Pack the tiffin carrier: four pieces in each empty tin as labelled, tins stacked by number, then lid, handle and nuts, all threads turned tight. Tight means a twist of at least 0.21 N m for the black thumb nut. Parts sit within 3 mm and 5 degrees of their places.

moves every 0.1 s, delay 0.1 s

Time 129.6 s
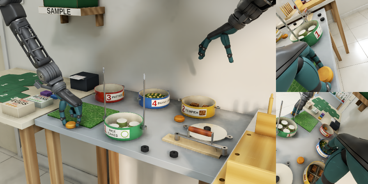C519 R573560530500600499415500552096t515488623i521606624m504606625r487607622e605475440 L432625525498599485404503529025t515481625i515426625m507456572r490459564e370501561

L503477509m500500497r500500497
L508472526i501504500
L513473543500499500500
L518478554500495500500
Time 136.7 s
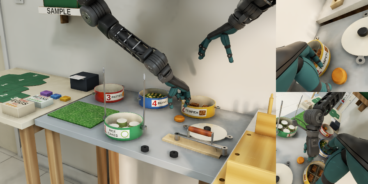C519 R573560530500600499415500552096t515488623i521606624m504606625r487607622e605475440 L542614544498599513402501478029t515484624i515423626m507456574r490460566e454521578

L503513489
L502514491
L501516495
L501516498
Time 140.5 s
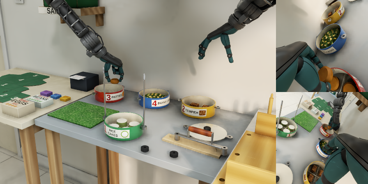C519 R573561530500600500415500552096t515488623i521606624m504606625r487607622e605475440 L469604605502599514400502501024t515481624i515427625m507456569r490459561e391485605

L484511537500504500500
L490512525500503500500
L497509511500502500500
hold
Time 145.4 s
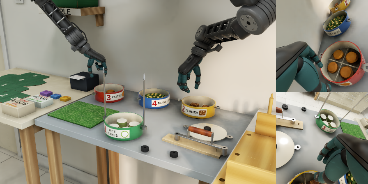C519 R554598548517598507410519460029t515524624i524568626m506568625r490540566e587515478 L446601618500600506400500491029t515484624i515423626m507457573r490460566e375479595

R494520504502487498500i500501500 L483490491495491499500
R499510501501493499500 L492497494
Ri500501500r500500501 L498499498499498500500
hold
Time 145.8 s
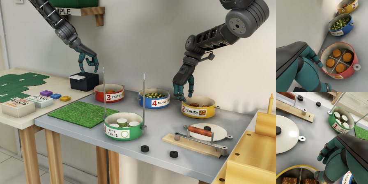C519 R551608551519597513421523443026t515527624i524567626m506567625r490540565e583518486 L438595614500600499402500478028t515483624i515423626m507457574r490459566e369473590

hold
R500500499
hold
R500505500t500505499i500498499m500498499r500500499
R502514500500501500500t501516496i499492498m500492497r500501498
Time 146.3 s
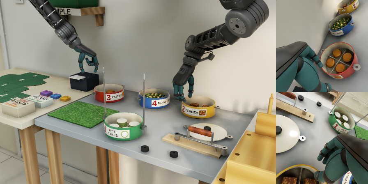C519 R551608551519597513421523443026t515526624i524567626m506567625r490540566e583518486 L438595614500600499403500478028t515483624i515423626m507457574r490459566e369472590

R501522499t500507498i500497499m500497499r500500499
R501526499t502516495i499492498m500492498r500500498
R500525500t500498501i500501501m500501501r500500501
R500520500t501506498i500497499m500496499r500500499
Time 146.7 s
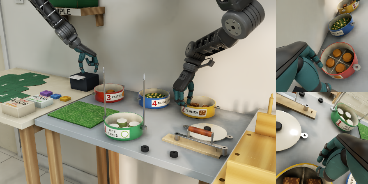C519 R551616551519597513421523443008t516539621i523561624m506561623r490540565e579520488 L438595614500600499403500478028t515483624i515423626m507457574r490459566e369472590

R499514499t499489504i501503502m500504502r500500502
hold
hold
Ri500501500
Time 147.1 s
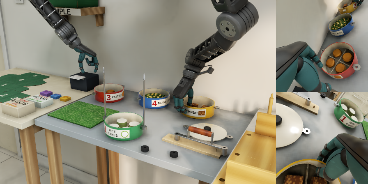C519 R551622550519597513421523443014t515534624i524562625m506562625r490540566e577521490 L438595614500600499403500478028t515483624i515423626m507457574r490459566e369472590

Rt500499500
Rt500507500i500494500m500495500
Ri500495500
Ri500494500m500495500
Rt500506500i500494500m500495500
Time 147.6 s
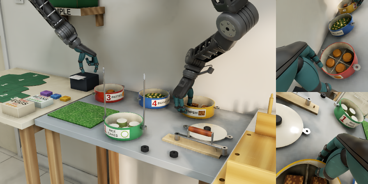C519 R551622550519597513421523443009t515535625i524559626m506560625r490540566e577521489 L438595614500600499403500478028t515483624i515423626m507457574r490459566e369472590

Rt500506500i500496500m500495500
Ri500500499m500495500
R500497501t500503499i499498499m500499500
R500491501t501517493i498490497m500493496r500500498
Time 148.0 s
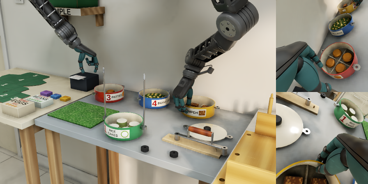C519 R551622550519597513421523443001t515540625i524556626m506555626r490540566e577521489 L438595614500600499403500478028t515483624i515423626m507457574r490459566e369472590

R500486501t504531484i496483493m499486491r500500497
R500484500t505539477i495479490m498481488r500500497
R500488500r500500497
R501493500r500500497
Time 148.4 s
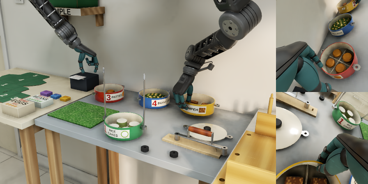C519 R551617551519597513421523443000t515542624i523554625m507555625r490540564e579520488 L438595614500600499403500478028t515483624i515423626m507457574r490459566e369472590

R500497501r500500497
Rr500501497
hold
R498494500500501499500t506537478r500501497
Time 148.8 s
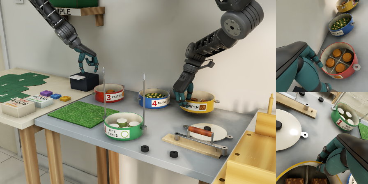C519 R551615551519597513421523443000t515542624i524553625m507555625r490541560e579520488 L438595614500600499403500478028t515483624i515423626m507457574r490459566e369472590

R495484500500503499500
R486474500500505499500
R475468498500506499500r500501499
R463464494500504499500
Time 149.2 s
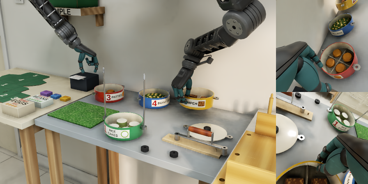C519 R549610551520597512419523446000t515542624i525553625m507555625r490542557e581519486 L438595614500600499403500478028t515483624i515423626m507457574r490459566e369472590

R457462491
R454462487
R453464484
R452466481
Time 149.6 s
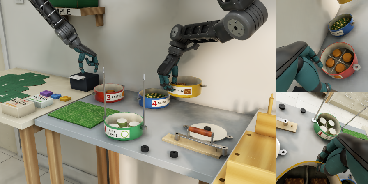C519 R532594547521597511417523449000t515542624i525553625m507555625r490543556e580520482 L438595614500600499403500478028t515483624i515423626m507457574r490459566e369472590

R452468479
R453469476
R453471473500499500500
R454472471
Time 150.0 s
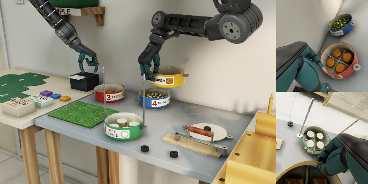C519 R512581539521597511417523449000t515542624i525553625m507555625r490543556e576522481 L438595614500600499403500478028t515483624i515423626m507457574r490459566e369472590

R454474469
R454477466500499500500
R455479463e474510492
R459483463500499499500e474509490
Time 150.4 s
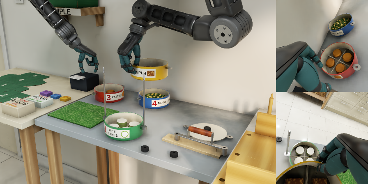C519 R493570526520597511418523448000t515542624i525553625m507555625r490543556e568526479 L438595614500600499403500478028t515483624i515423626m507457574r490459566e369472590

R463487464500499499500
R471494470
R480500477
R489503486
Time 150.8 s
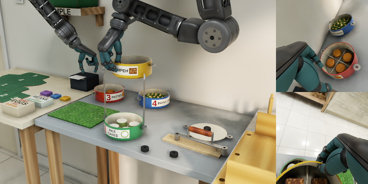C519 R477565511521597511419523447000t515542624i525553625m507555625r490543556e559529476 L438595614500600499403500478028t515483624i515423626m507457574r490459566e369472590

R495502494
hold
hold
hold
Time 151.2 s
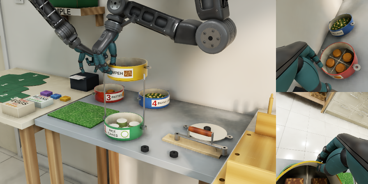C519 R474566508520597511419523447000t515542624i525553625m507555625r490543556e557530474 L438595614500600499403500478028t515483624i515423626m507457574r490459566e369472590

R498500496
R496500492
R493500488501499500500
R493500487t507537478i494480490
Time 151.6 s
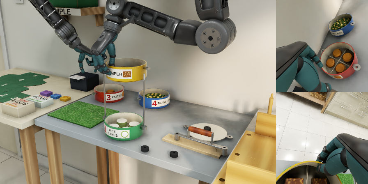C519 R473566505520597511419523447000t515542624i525553625m507555625r490543556e557530473 L438595614500600499403500478028t515483624i515423626m507457574r490459566e369472590

R494501489
R496502492
R497503496
R499504499
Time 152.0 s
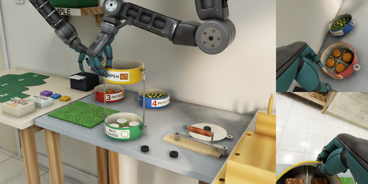C519 R471567501520597512419523446000t516542624i525553625m507555625r490543556e556530471 L438595614500600499403500478028t515483624i515423626m507457574r490459566e369472590

R500504500
R500504500
R500504500
R500504500
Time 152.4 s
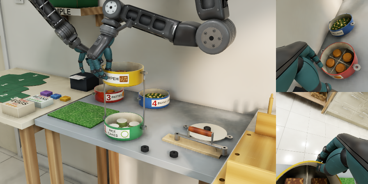C519 R471569501520597511419523446000t516542624i525553625m507555625r490543556e556530471 L438595614500600499403500478028t515483624i515423626m507457574r490459566e369472590

R500505500
R500505500
hold
hold
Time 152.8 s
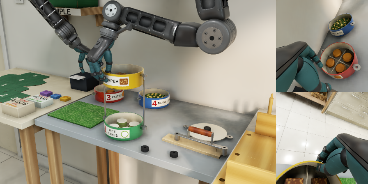C519 R471571501520597511419523446000t516542624i525553625m507555625r490543556e557530471 L438595614500600499403500478028t515483624i515423626m507457574r490459566e369472590

hold
R500508500
R500518500
R500527500
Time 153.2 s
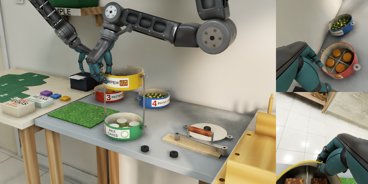C519 R471573501520597511419523446000t516542624i525553625m507555625r490543556e557530471 L438595614500600499403500478028t515483624i515423626m507457574r490459566e369472590

R500532501
R500536500e498500496
R500538500
R500538499
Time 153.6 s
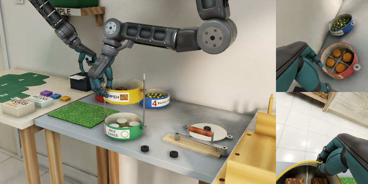C519 R471587501520597511419523446000t516542624i525553625m507555625r490543556e557529470 L438595614500600499403500478028t515483624i515423626m507457574r490459566e369472590

R500537500
R500534500
R500530500
R500523500
